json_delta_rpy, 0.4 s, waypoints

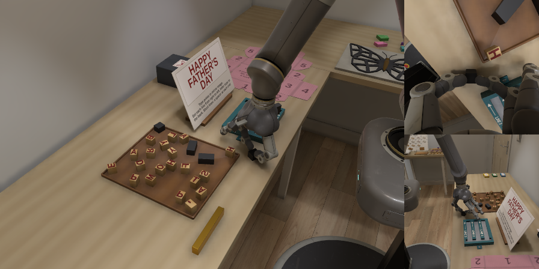R 425 -47 24, 5 -4 -100, 78 -62 6, 16, tips 0 -22 158, 30 114 166, 0 18 160, -30 113 166. Camera 294 713 697, 28 -73 -63, -93 -36 0

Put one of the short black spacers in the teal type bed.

{"arm": {"position": {"x": 1.8, "y": -1.7, "z": 53.6}, "rotation": {"roll": 0.0, "pitch": -0.1, "yaw": -2.7}, "grip": 0.01, "thumb": {"thumb_x": 0.0, "thumb_y": 3.0, "thumb_z": -2.0}, "index": {"index_x": 0.0, "index_y": -1.9, "index_z": 1.1}, "middle": {"middle_x": 0.0, "middle_y": -3.3, "middle_z": -1.7}, "ring": {"ring_x": 0.0, "ring_y": -6.4, "ring_z": 4.6}}}
